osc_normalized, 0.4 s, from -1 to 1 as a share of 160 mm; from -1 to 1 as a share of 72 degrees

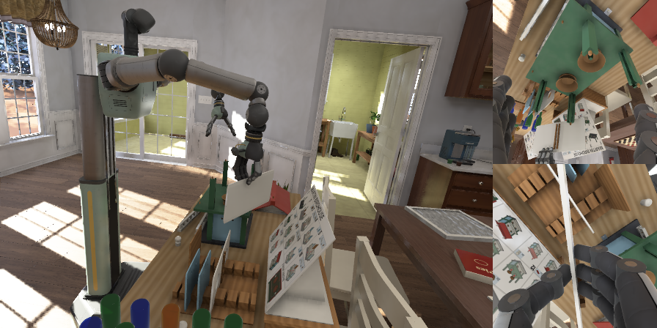R 609 -463 394, -6 5 -100, -76 65 8, 0, tips 0 -11 144, 23 7 146, 0 7 147, -23 8 146. L 497 82 466, 15 -42 -90, 93 36 -1, 126, tips 0 76 145, 23 -74 147, 0 -74 147, -23 -74 147. Base. Camera 526 -1390 709, 8 96 -27, 99 -6 9

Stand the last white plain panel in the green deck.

[0.278, 0.562, 0.247, 0.001, 0.002, 0.154, 1.00, 0.000, 0.000, 0.000, 0.000, 0.000, 0.000, 0.000, 0.000, 0.000, 0.000, 0.000, 0.000, -0.002, 0.002, 0.001, 0.000, 0.000, 0.000, -1.00, 0.000, 0.000, 0.000, 0.000, 0.000, 0.000, 0.000, 0.000, 0.000, 0.000, 0.000, 0.000, 0.000, 0.000, 0.000]
